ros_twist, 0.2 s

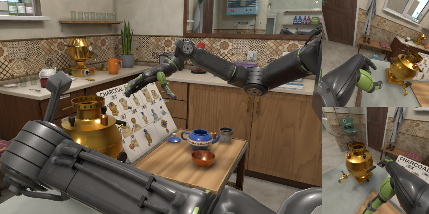R 583 -189 1034, -8 54 -84, 97 22 5, 96, tips 15 -33 109, 21 127 110, 4 128 111, -13 128 108, -29 120 89. L 592 296 1034, 7 -81 -58, -100 -9 0, 24, tips 15 -20 124, 15 -74 125, 7 -44 74, -10 -40 66, -22 -39 59. Base. Camera 250 688 1279, 30 -91 -28, -95 -32 0

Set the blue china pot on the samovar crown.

right_twist: {linear: {x: -0.106, y: -0.158, z: -0.078}, angular: {x: -0.07, y: -0.03, z: 0.66}}
right_gripper: {position: 0.096}
right_thumb: {thumb_x: 0.000, thumb_y: 0.000, thumb_z: 0.000}
right_index: {index_x: 0.000, index_y: 0.000, index_z: 0.000}
right_middle: {middle_x: 0.000, middle_y: 0.000, middle_z: 0.000}
right_ring: {ring_x: 0.000, ring_y: 0.000, ring_z: 0.000}
right_little: {little_x: 0.000, little_y: 0.000, little_z: 0.000}
left_twist: {linear: {x: -0.001, y: -0.002, z: 0.001}, angular: {x: 0.00, y: 0.00, z: 0.00}}
left_gripper: {position: 0.024}
left_thumb: {thumb_x: 0.000, thumb_y: 0.000, thumb_z: 0.000}
left_index: {index_x: 0.000, index_y: 0.000, index_z: 0.000}
left_middle: {middle_x: 0.000, middle_y: 0.000, middle_z: 0.000}
left_ring: {ring_x: 0.000, ring_y: 0.000, ring_z: 0.000}
left_little: {little_x: 0.000, little_y: 0.000, little_z: 0.000}
cmd_vel: {linear: {x: 0.000, y: 0.000}, angular: {z: 0.00}}
